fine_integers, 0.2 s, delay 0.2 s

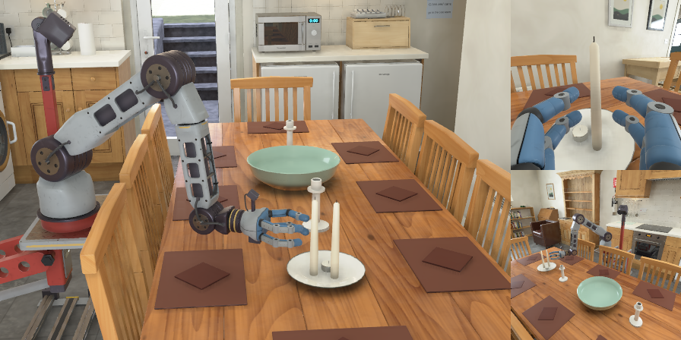R 935 -279 126, 92 -40 -1, -40 -92 0, 44, tips 19 -30 147, 18 30 147, -18 31 147, -18 -29 147. Base. Camera 759 -1621 741, 5 95 -32, 100 -6 -2
93475,-27853,12569,20005,-4183,19886,4357,1870,-2951,14710,1842,3006,14722,-1842,3112,14665,-1842,-2854,14679,0,0,0

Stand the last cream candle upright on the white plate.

87128,-25033,16677,19976,-4176,19911,7004,1870,-4237,14711,1842,4358,14721,-1842,4474,14664,-1842,-4253,14680,3,-12,0
